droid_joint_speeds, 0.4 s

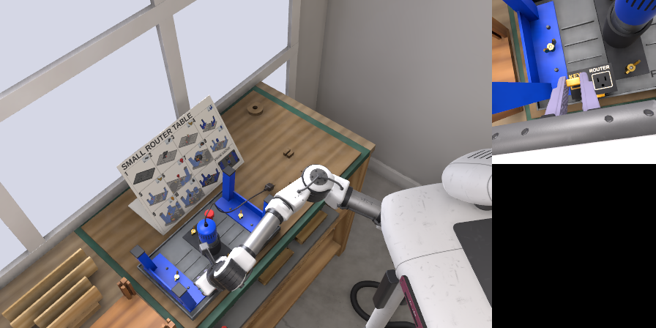R joints -51 103 -95 86 -110 90 97, 296 650 111, 43 35 -83, 64 -77 0, 19. Torso joints 617. Base. Camera -319 560 1392, 62 -6 -78, -14 -99 -4

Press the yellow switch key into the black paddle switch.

[0.01, -0.01, -0.01, 0.02, -0.02, -0.02, 0.00, 1.00, 0.000, 0.000, 0.000, 0.000]
